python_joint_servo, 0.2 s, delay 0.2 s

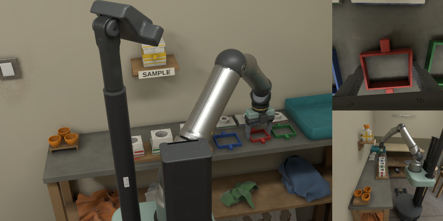R joints 51 40 9 91 -8 50 -45, 443 -403 15, 0 0 -100, 9 -100 0, 81. Torso joints 475. Base. Camera -904 127 936, 87 -10 -49, -14 -99 -6
arm.servo_j([0.893, 0.698, 0.154, 1.586, -0.131, 0.870, -0.777])
arm.gripper.move(0.081)
torso.move(0.475)
base.move(0.000, 0.000, 0.000)

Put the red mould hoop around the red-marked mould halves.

arm.servo_j([0.861, 0.589, 0.163, 1.651, -0.115, 0.912, -0.737])
arm.gripper.move(0.072)
